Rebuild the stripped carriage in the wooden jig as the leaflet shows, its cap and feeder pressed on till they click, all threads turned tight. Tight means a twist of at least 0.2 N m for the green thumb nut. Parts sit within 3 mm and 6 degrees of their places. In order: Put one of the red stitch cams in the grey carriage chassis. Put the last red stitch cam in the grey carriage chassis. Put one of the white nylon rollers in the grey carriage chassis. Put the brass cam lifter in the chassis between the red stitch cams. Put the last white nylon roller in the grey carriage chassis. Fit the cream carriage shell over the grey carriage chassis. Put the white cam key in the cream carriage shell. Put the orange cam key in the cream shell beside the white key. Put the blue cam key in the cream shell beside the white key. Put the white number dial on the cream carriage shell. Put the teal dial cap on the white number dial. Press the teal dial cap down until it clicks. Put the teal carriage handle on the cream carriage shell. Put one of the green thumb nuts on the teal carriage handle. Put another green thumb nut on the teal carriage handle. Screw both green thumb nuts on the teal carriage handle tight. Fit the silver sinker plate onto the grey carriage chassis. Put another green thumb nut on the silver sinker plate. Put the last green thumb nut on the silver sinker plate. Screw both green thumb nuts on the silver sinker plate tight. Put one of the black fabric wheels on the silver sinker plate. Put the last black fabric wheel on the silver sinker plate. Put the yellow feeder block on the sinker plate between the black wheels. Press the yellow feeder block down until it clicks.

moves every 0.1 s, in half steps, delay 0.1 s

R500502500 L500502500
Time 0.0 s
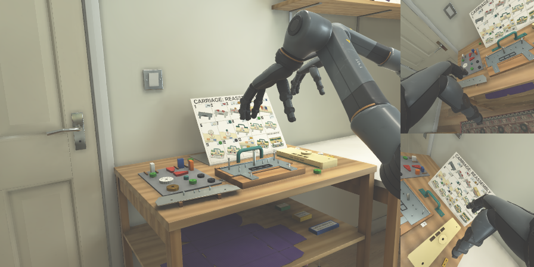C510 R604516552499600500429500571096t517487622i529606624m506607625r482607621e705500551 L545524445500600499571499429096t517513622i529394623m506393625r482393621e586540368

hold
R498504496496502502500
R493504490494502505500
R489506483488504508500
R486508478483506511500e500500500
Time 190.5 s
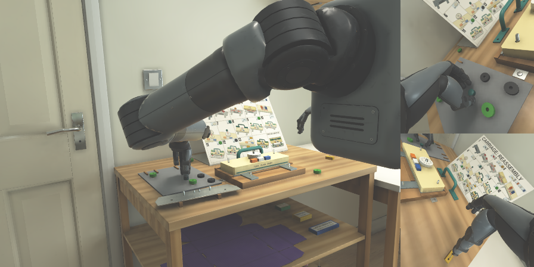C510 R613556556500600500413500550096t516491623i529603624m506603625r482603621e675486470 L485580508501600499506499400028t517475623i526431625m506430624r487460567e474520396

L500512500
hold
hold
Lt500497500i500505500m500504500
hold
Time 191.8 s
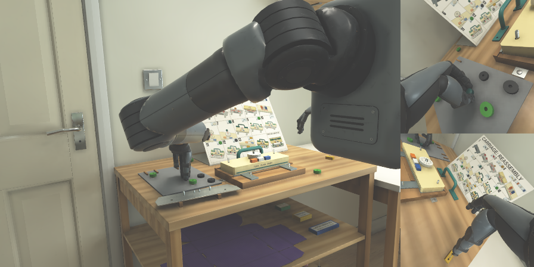C510 R613556556500600500413500550096t516491623i529603624m506603625r482603621e675486470 L485581508501600499506499400013t517471624i525441625m506441625r487460567e474521396

Lm500506500
Li500499500m500505500
Lt500495499i500501500m500500499
Lt500492499m500500499r500500497
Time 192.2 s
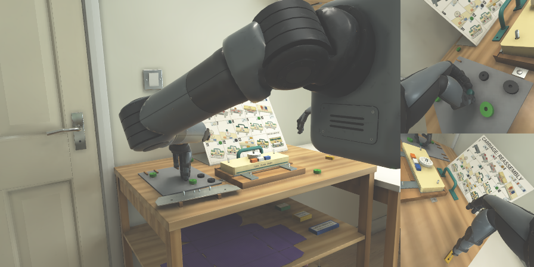C510 R613556556500600500413500550096t516491623i529603624m506603625r482603621e675486470 L485581508501600499506499400013t517473624i525441624m506446625r487460567e474521396

Lt500494499m500500499
Lm500503498r500500497
Lt500496499i500502499m500504498r500500497
Lt500495499i500503499r500500497
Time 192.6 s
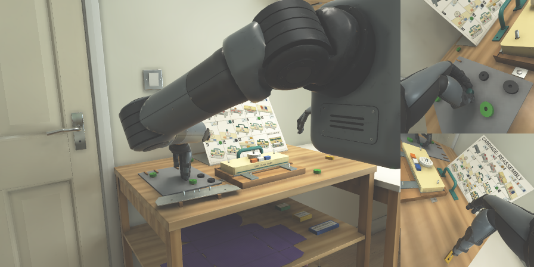C510 R613556556500600500413500550096t516491623i529603624m506603625r482603621e675486470 L485581508501600499506499400011t517470623i525441624m506444625r487460563e474521396

Lr500500497
L500496500t500494499r500499498
L502484499r500499498
L511474504500502500500
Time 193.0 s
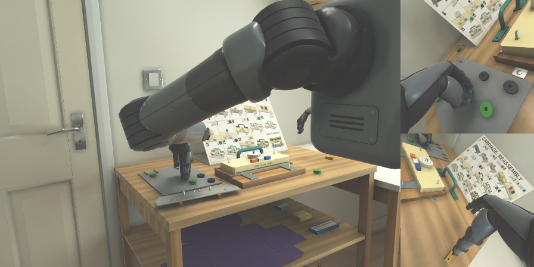C510 R613556556500600500413500550096t516491623i529603624m506603625r482603621e675486470 L485581508501600499506499400010t517470623i525442624m506445625r487459560e474521396

L529476508500506500500
L551476512500510500500
L569472517500512500500r500499499
L582468521500514500500
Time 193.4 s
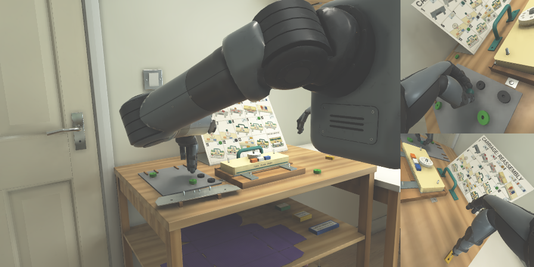C510 R613556556500600500413500550096t516491623i529603624m506603625r482603621e675486470 L493575510501600499501499400010t517470624i525442624m506444625r487459559e474519398

L592464523500516500500e517482538
L593462525500518500500e519478542
L593462525500518500500e523480542
L594464522500518500500
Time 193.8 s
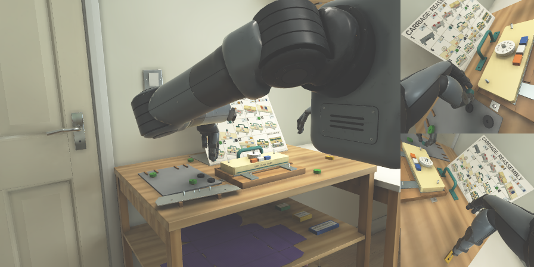C510 R613556556500600500413500550096t516491623i529603624m506603625r482603621e675486470 L512566515501600499489499401010t517470624i525442624m506444625r487458558e478516405

L594462522501518502500
L595462524501518502500
L595460524500516500500
L587474521500516500500
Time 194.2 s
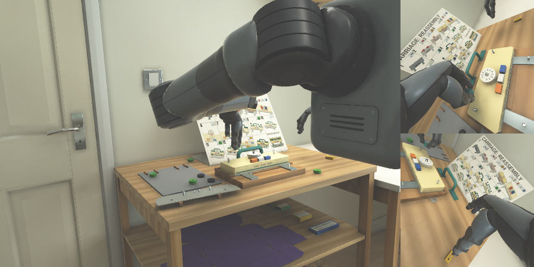C510 R613556556500600500413500550096t516491623i529603624m506603625r482603621e675486470 L533558520500600499475499403010t517470624i525442624m506444625r487458558e486514415

L574498518502514499500
L554520513502510499500
L526534507
L507532501e505502502
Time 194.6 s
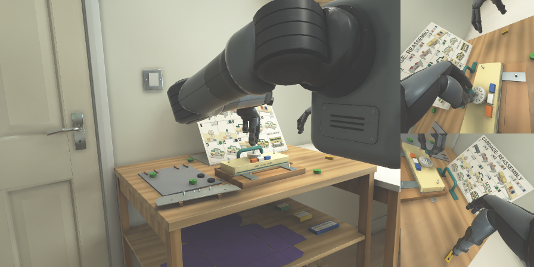C510 R613556556500600500413500550096t516491623i529603624m506603625r482603621e675486470 L547558523500600500467500406010t517470624i525442624m506444625r487458558e495513422

L499518498
hold
hold
hold
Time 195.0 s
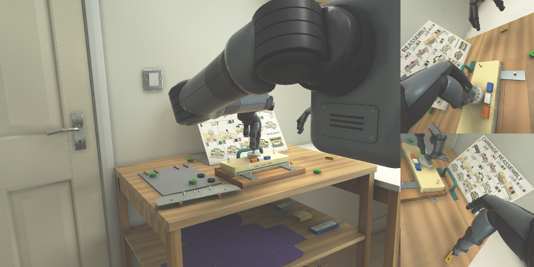C510 R613556556500600500413500550096t516491623i529603624m506603625r482603621e675486470 L547561523500600500467500406010t517470624i525442624m506444625r487458558e496513422

L500506500
L500508500
L500510500
L500508500
L500510500
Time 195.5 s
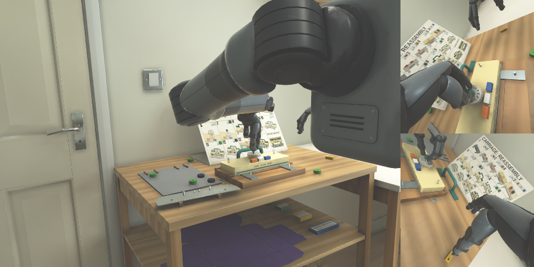C510 R613556556500600500413500550096t516491623i529603624m506603625r482603621e675486470 L547562523500600500467500406010t517470624i525442624m506444625r487458558e496514422

L500510500
L500512500
L500510500
hold
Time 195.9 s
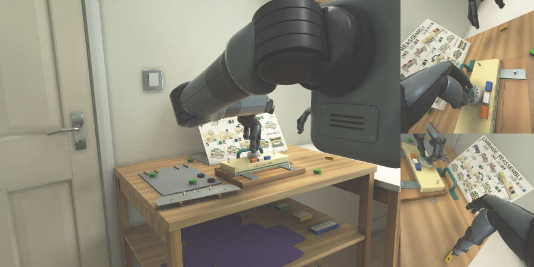C510 R613556556500600500413500550096t516491623i529603624m506603625r482603621e675486470 L547564523500600500467500406010t517470624i525442624m506444625r487458558e496515422

hold
Lt501496499m500502499
L500504500t500499500i500501500m500501500
Lt500501500i500499500m500499500
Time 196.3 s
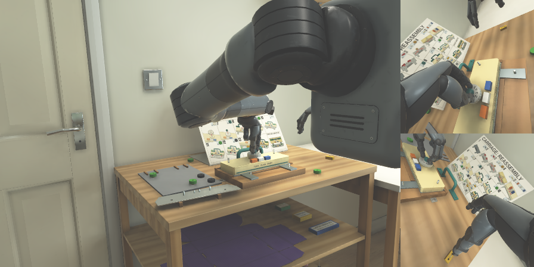C510 R613556556500600500413500550096t516491623i529603624m506603625r482603621e675486470 L547564523500600500467500406010t517470624i525442624m506444625r487458558e496515422

Lt500501500i500498500m500499500
Lt500502500i500498500m500498500
Lt500502500i500497500m500497500
Lt500504500i500496500m500495500
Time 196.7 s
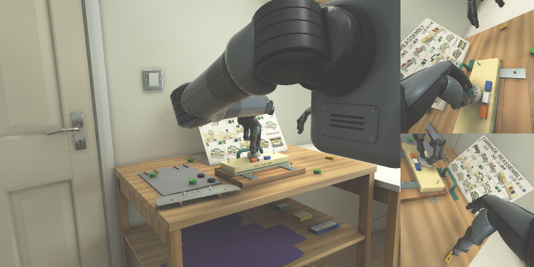C510 R613556556500600500413500550096t516491623i529603624m506603625r482603621e675486470 L547565523500600500467500406014t517472624i525440624m506443625r487458558e496515422

Lt500502500i500496500m500494500r500501502
Lt500499500i500497500m500494500r500501505
Lr500501505
L500500500r500501505
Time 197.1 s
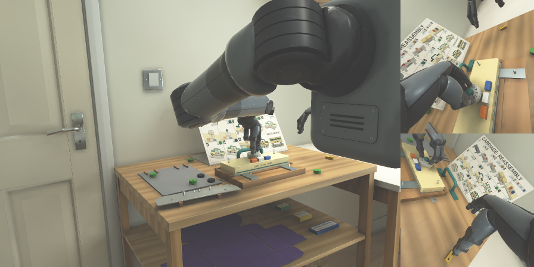C510 R613556556500600500413500550096t516491623i529603624m506603625r482603621e675486470 L547565523500600500467500406022t517474624i525435624m506435625r487459562e496515422

L500488500i500499501r500501504
L500480500t500496500i500501501m500503500
L499484498t500494500i500504500m500505500
Li499507500m500506500
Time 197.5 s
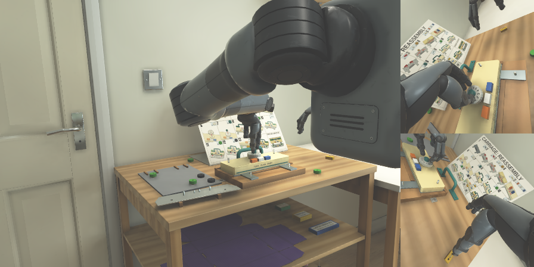C510 R613556556500600500413500550096t516491623i529603624m506603625r482603621e675486470 L547562523500600500467500406021t517472624i525434625m506435625r487460566e496514422

Lt500495500i499506500m500506500
Lt500495500i499506500m500506500
Lt500495500i499507500m500506500
Lt500495500i499507500m500506500
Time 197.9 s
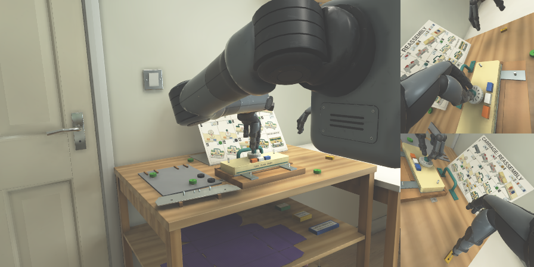C510 R613556556500600500413500550096t516491623i529603624m506603625r482603621e675486470 L547561523500600500467500406004t517464624i524443625m506444625r487460566e496514422

Lt500495500
L500504500t500497499i500504499m500502499
L500510500t501487496i499507497m500507497r500500499
L500516500t502479492i499511495m500510495r500500497
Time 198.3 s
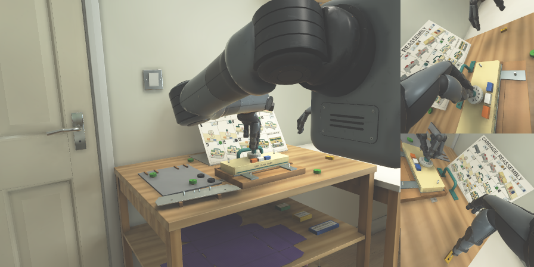C510 R613556556500600500413500550096t516491623i529603624m506603625r482603621e675486470 L547562523500600500467500406000t517460624i524448625m506449624r487460566e496514422

L502518499t502483494i499510496m500508496
L500520500t502490496i499507497m500503498r500500497
L500524500t501495498i500506499m500501500r500500497
L500524500r500499498
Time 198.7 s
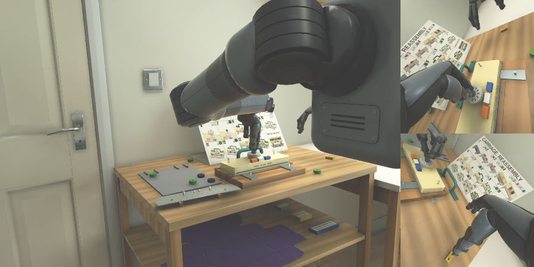C510 R613556556500600500413500550096t516491623i529603624m506603625r482603621e675486470 L547562523500600501467501406000t516459623i524449625m506451623r487460562e496514422

L500524500r500499500
hold
Lr500500502
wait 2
L500518500
L500514500
L500506500t501496499i500501499m500498500
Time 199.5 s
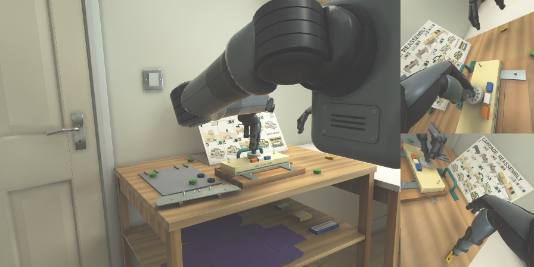C510 R613556556500600500413500550096t516491623i529603624m506603625r482603621e675486470 L547562523500600501467501406000t516460623i524450625m506452623r487459563e496514422

L500500500t501499500i500498500m500496501r500500502
Lt501507500i501491500m500488501r500500503
Lt500513500i501491499m500485501
Lt500512500i501488500m500487500
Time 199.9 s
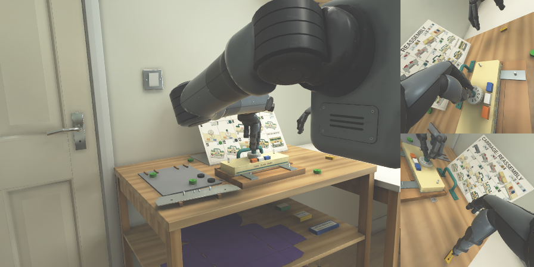C510 R613556556500600500413500550096t516491623i529603624m506603625r482603621e675486470 L547562524500600500467500406000t517461623i524446625m506447624r487459565e496514422

Lt500507500m500493500
hold
Li500498500
hold
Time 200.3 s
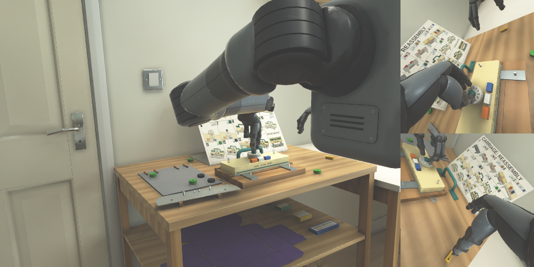C510 R613556556500600500413500550096t516491623i529603624m506603625r482603621e675486470 L547562524500600500467500406021t517472623i525434625m506434624r487459566e496514422

hold
L499508498
L499514498
L500516500
L500514500
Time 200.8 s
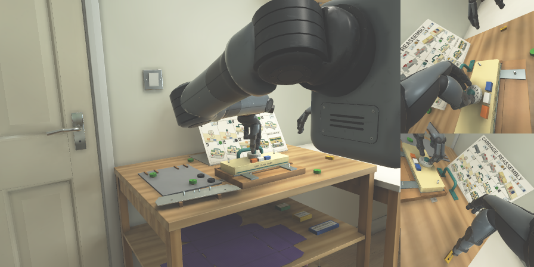C510 R613556556500600500413500550096t516491623i529603624m506603625r482603621e675486470 L547563523500600500467500406022t517473623i525434625m506434624r487459566e496515422

hold
hold
Lt500497500i500503500m500502500
Lt500495500i500505500m500504500
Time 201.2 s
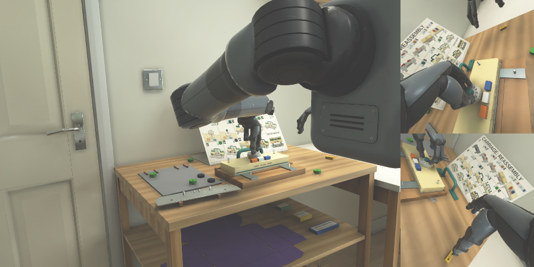C510 R613556556500600500413500550096t516491623i529603624m506603625r482603621e675486470 L547565523500600500467500406022t517472623i525434625m506434624r487459566e497515421

Lm500505500
Lt500501500i500505500m500505500
Li500505500m500505500
Lt500501500i500505500m500505500
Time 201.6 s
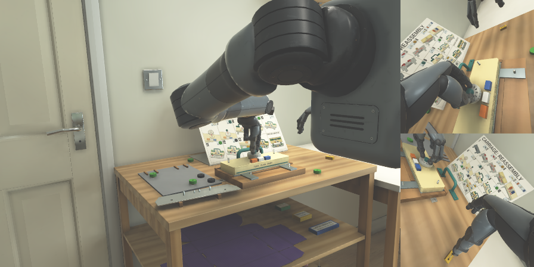C510 R613556556500600500413500550096t516491623i529603624m506603625r482603621e675486470 L547565523500600500467500406014t517471624i525440625m506440624r487459566e496515421

L500504500i500501500m500505500
Lm500505500
Lt500496499i500503499m500501499
Lt501492498i500505498m500502498r500500498
Lt501492498r500500497
L500498500t501495499i500504499
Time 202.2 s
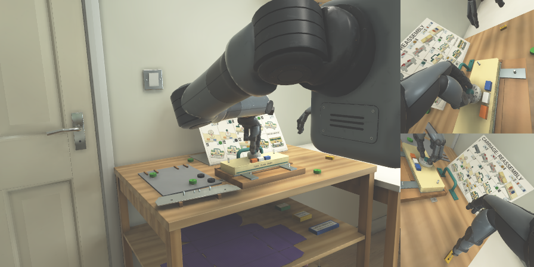C510 R613556556500600500413500550096t516491623i529603624m506603625r482603621e675486470 L547565523500600500467500406011t517470623i524442625m506443624r487459566e497515422

L500496500r500500497
L500496500r500500497
Lt500494499
Lr500500497
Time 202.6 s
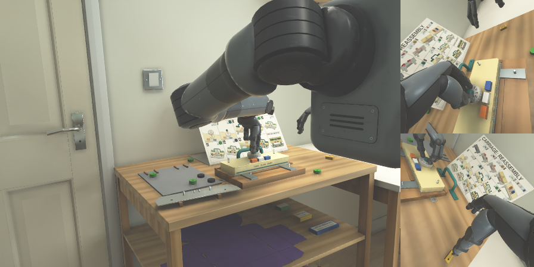C510 R613556556500600500413500550096t516491623i529603624m506603625r482603621e675486470 L547564524500600500467500406011t517470623i524442625m506443624r487459562e497515422

Lt500492498i500505498
Lt500494499i500504499
Lt500498500i500501500m500501500r500500501
Lt500501500i500499500m500499500r500500502
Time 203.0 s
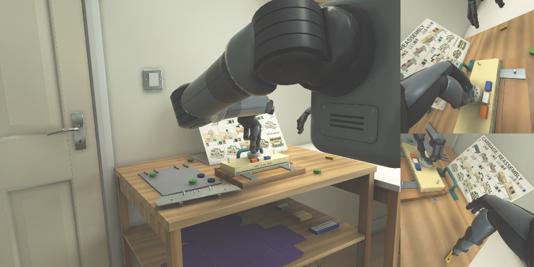C510 R613556556500600500413500550096t516491623i529603624m506603625r482603621e675486470 L547564523500600500467500406011t516470624i524442625m506443624r487459559e496515422

Lt500501500i500499500m500498500
Lt500502500i500498500m500498500
Lt500503500i500497500m500497500
Lt500504500i501493500m500493500r500500501
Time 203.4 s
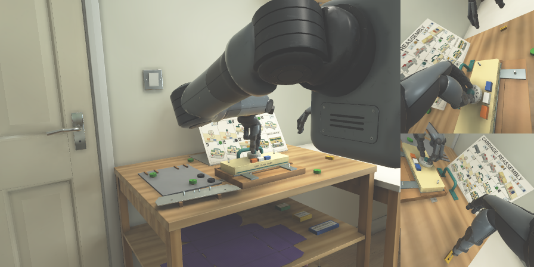C510 R613556556500600500413500550096t516491623i529603624m506603625r482603621e675486470 L547564523500600500467500406015t516472624i525440625m506441624r487459561e496515422

Lt500502500m500493500r500501503
Lt501499500r500501504
Lr500500504
hold
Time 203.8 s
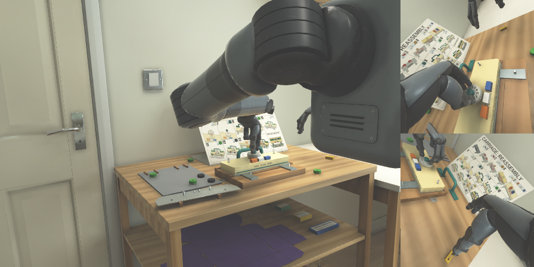C510 R613556556500600500413500550096t516491623i529603624m506603625r482603621e675486470 L547564524500600500467500406023t517474624i525434625m506434624r487460564e496515422

Lr500500502
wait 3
Rt501499500i500501500m500501500r501492501
Rt501498499i500502499m500502500r503469496
Rt500497499i500502499m500503500r505442472
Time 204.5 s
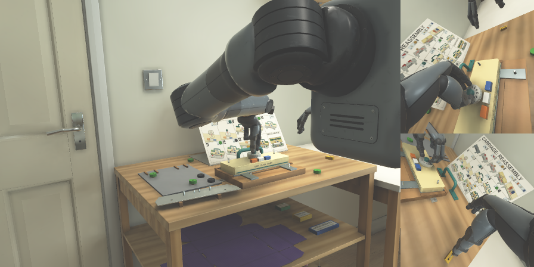C510 R613556556500600500413500550096t517490623i529604624m506604625r483597621e675486470 L547564523500600500467500406023t517473624i525434625m506434624r487460567e496515422

Ri500502499m500503500r503451453
Rr501474454
hold
Rt500499500
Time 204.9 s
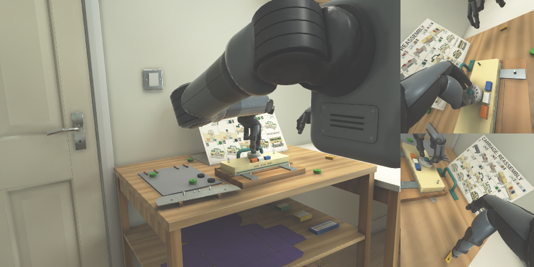C510 R613556556500600500413500550096t517488622i529602625m506607625r487541572e675486470 L547564523500600500467500406023t517473624i525434625m506434624r487460567e496515422

Rr500500497
R484502499500504500500t500505502i500497500m500494500 L496488497
R456504498500510500500t500511502i499491500m500489500 L493464495
R426508495500518500500t500513501i499491499m500488500 L472456485500496500500
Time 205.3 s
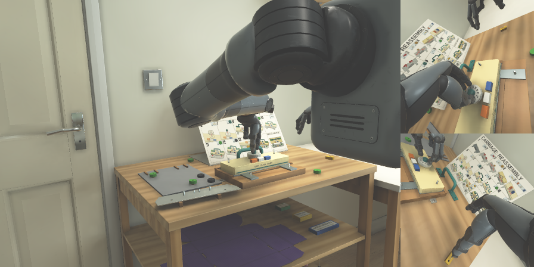C510 R611557556500600500415500552094t517490623i528599626m506603625r487540567e675486470 L547562523500600500467500406023t517473624i525434625m506434624r487460567e496515421

R404510492500522500500t500512500i499494498m500488500 L441472467500492500500
R394510493500524500500t500510500i499493499m500488500 L418492454499490498500e432492449
R389508493502526499500t500512500i499489500m500488500 L411500449499490498500
R391510493502526499500t500513500i499487500m500488500e450516530 L411502449497490499500
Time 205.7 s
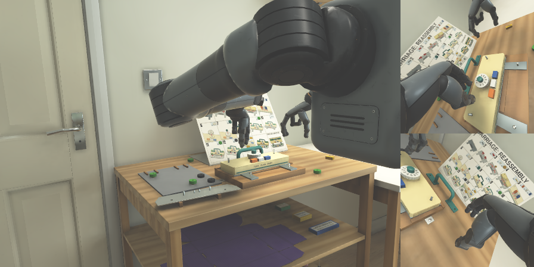C510 R594558555500600499423500564069t517504624i527589624m506589625r487540567e669488475 L536556517500600500472500404023t517473624i525434625m506434624r487460567e486513415

R390510491500526500500t500511500i499488500m500488500e441516530 L413504448498490501500
R391510493503526501500t500509500i500495500m500495500 L413504448500488500500
R391512493503526501500t500502500i500495500m500495500 L411502449500488500500
R398512493502524499500t500502500 L410504447497490499500
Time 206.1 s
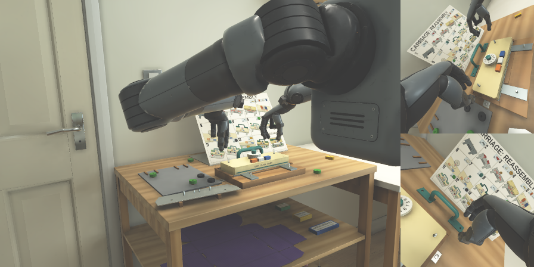C510 R567560553500600499438500579040t517519624i526575625m506575625r487540567e656493482 L515556504500600501481501402023t517473624i525434625m506434624r487460567e474512400

R407508493502522499500i500499500m500498500 L411502449497490499500
R428512494500518500500t501511498i500495499m500495498r500500498 L411502449500488500500
R452518498501512502500t500502500i500499500m500499500r500499500 L413502448500490500500
R475516499503506501500t500507499i500496500m500496500r500500499 L419502451498490501500
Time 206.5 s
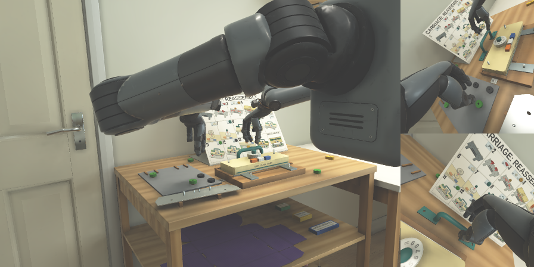C510 R549562552500600499451501587030t517524623i526571624m506570624r487540566e640499486 L495556493500600501489501401023t517473624i525434625m506434624r487460567e466511385

R490510498t499496501i500502501m500502501r500500501e492498502 L430502459498490501500
Re499490503 L452502473500494500500
Ri500502500 L478502487
hold
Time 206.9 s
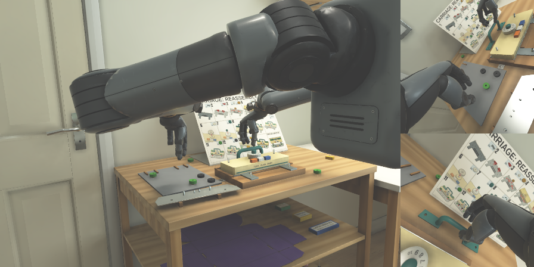C510 R547563552500600500452500588033t516522624i526572625m506572625r487540567e637500486 L482556486500600500494500400023t517473624i525434625m506434624r487460567e462508374

hold
hold
hold
R502512499
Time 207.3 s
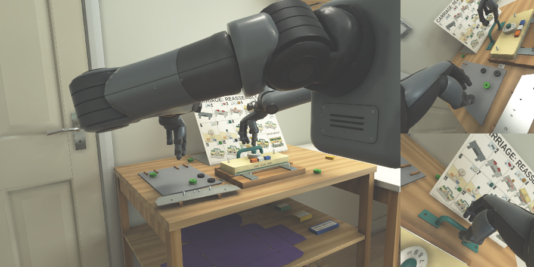C510 R547563552500600500452500588034t516521624i526572625m506572625r487540567e637500486 L482556486500600500494500400023t517473624i525434625m506434624r487460567e462507374

R504522498500502500500
R504526498 L500502500
R502526499
R502522499
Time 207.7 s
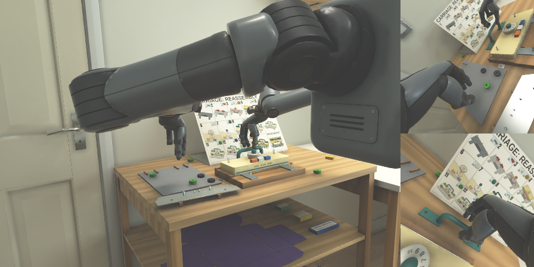C510 R547567552500600500453500588034t516521624i526572625m506572625r487540567e637502486 L482556486500600500494500400023t517473624i525434625m506434624r487460567e462507374

R500516500
R500510500
hold
hold
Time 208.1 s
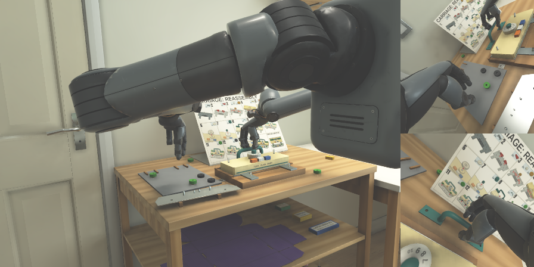C510 R547570552500600500453500588034t516521624i526572625m506572625r487540567e636504486 L482556486500600500494500400023t517473624i525434625m506434624r487460567e462507374

hold
Rt501507500i500495500m500495500
hold
Rt500507500i500495500m500495500
Rt500505500i500495500m500495500
Rt500505500i500495500m500495500
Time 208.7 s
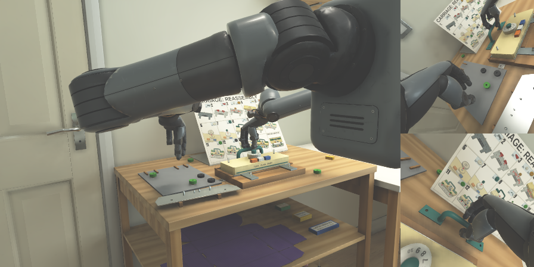C510 R547570552500600500453500588023t517528624i525567625m506567625r487540567e636504486 L482556486500600500494500400023t517473624i525434625m506434624r487460567e462507373

Rt500505500i500495500m500495500
Rt500505500i500495500m500495500
Ri500495500m500495500
Rt500507498i500497499m500497499
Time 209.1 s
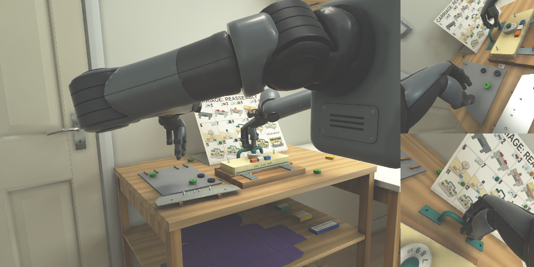C510 R547570552500600500453500588013t517532624i525562625m506562625r487540567e636504486 L482556486500600500494500400023t517473624i525434625m506434624r487460567e462507374

Rt502519493i499492497m500493496r500500497
Rt504530487i499487494m500488493
Rt504530486i499485494m500486493r500500497
Rt504530487i499484494m500485493r500500497
